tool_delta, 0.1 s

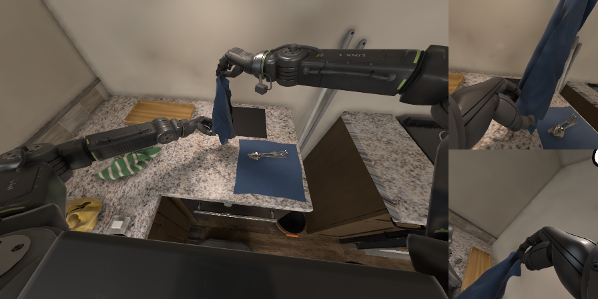R -6 244 456, -54 76 35, -64 -65 42, 0, tips 15 45 100, 19 50 106, 2 43 104, -10 41 103, -24 42 92. L -40 456 423, 84 54 -9, -10 0 -99, 29, tips 13 -20 104, 17 -61 105, 3 -63 105, -11 -62 102, -23 -64 92. Base. Head 6 54. Camera 1542, 0 81 58, 100 0 0

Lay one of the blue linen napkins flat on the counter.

R500500500t502520486i497477489m501493496l500500500 L498501497500500500495t500499500i500504500m500505500r500504500l501504500 B500500500
